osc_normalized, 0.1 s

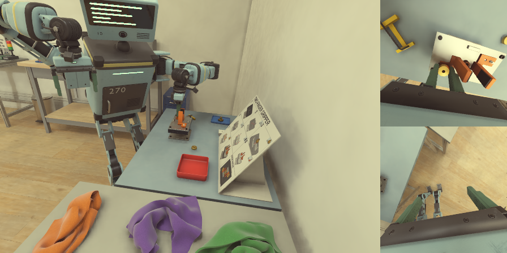R 407 -288 293, 0 0 -100, 0 -100 0, 110. L 403 182 106, 0 0 -100, 75 -66 0, 24. Base. Camera 1234 -396 531, -70 56 -45, 60 80 7

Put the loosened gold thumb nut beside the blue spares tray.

[0.000, 0.000, 0.000, 0.000, 0.000, 0.000, -1.00, -0.001, 0.000, 0.006, 0.000, 0.000, 0.000, 0.74, 0.000, 0.000, 0.000]
